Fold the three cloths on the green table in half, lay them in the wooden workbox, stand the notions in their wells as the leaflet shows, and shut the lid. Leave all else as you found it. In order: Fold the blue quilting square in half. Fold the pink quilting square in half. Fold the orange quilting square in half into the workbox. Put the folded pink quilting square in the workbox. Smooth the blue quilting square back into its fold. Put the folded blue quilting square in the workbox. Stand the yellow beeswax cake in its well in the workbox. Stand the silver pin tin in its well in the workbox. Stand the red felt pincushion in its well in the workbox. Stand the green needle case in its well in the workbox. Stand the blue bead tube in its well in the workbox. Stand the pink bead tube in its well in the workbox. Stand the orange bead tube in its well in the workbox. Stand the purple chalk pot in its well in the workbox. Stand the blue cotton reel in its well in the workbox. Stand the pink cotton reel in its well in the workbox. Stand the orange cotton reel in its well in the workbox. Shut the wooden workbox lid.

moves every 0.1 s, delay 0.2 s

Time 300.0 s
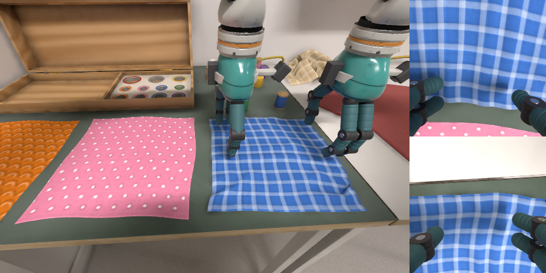C542 R559556316500600500506500400071t500455646i512544647m488543646e614461283 L517557317500600500506500400071t500545646i512456646m488456647e449479292 E497542

R499506495 L502506494
R500508497 L501508496
R500509499 L500509499
R500510500 L500509500
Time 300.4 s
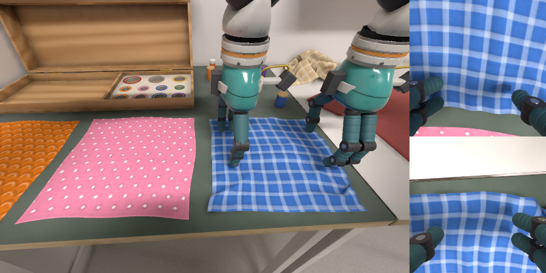C542 R558559313500600500506500400071t500455646i512544647m488543646e615461283 L518559314500600500506500400071t500545646i512456646m488456647e449480291 E497542

R500509500 L500509500
R500507500 L500507500
R500504500 L500504500
R500502500
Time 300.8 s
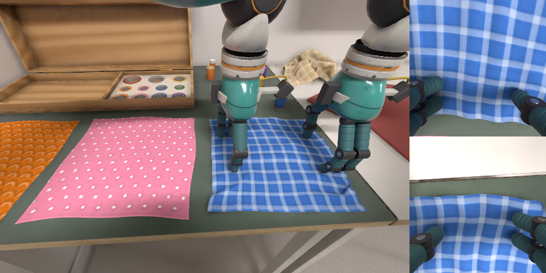C542 R558562313500600500506500400071t500455646i512544647m488543646e614463283 L518562313500600500506500400071t500545646i512456646m488456647e449482291 E497542

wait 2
Rt500505500i500495500m500495500 Lt500495500i500505500m500505500
hold
Rt500505500i500495500m500495500
Rt500505500i500495500m500495500 Lt500495500i500505500m500505500
